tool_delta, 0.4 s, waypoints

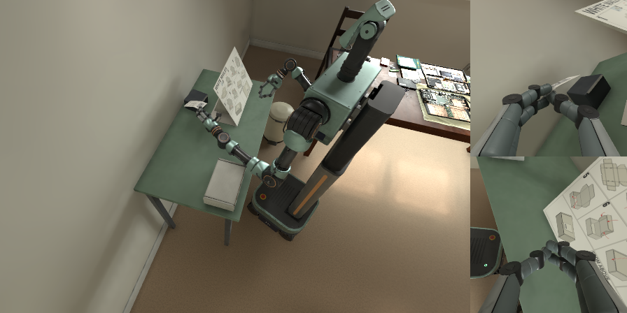R 211 962 1059, -60 74 -31, -73 -34 59, 0, tips 0 -4 145, 12 4 146, -12 6 146. L -147 919 881, -57 -9 82, 59 65 48, 0, tips 0 5 144, 12 -3 146, -12 -5 145. Base. Camera 1906, 4 84 53, 100 -5 0

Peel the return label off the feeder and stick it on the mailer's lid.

R499500500t500502500i500497499m500499499 L500501502500500500501t500498499i500503499m500500500 B491507521
